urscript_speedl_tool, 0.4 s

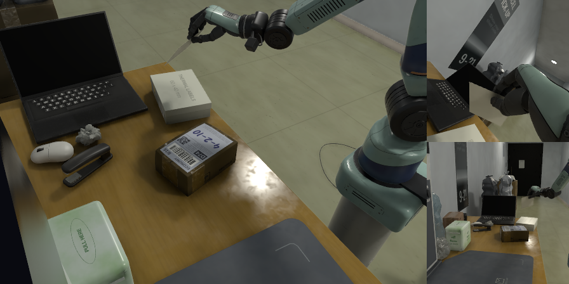R -34 440 902, -68 69 24, -65 -72 25, 0, tips 16 42 124, 21 54 126, 4 53 124, -12 51 121, -27 51 109. Camera 712, 3 67 74, 100 -4 0

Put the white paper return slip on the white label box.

speedl(in_tool([-0.044, 0.007, 0.153, 0.03, -0.42, 0.40]), a=5)
rq_move(255)
set_thumb([0.000, 0.000, 0.000])
set_index([0.000, 0.000, 0.000])
set_middle([0.000, 0.000, 0.000])
set_ring([0.000, 0.000, 0.000])
set_little([0.000, 0.000, 0.000])
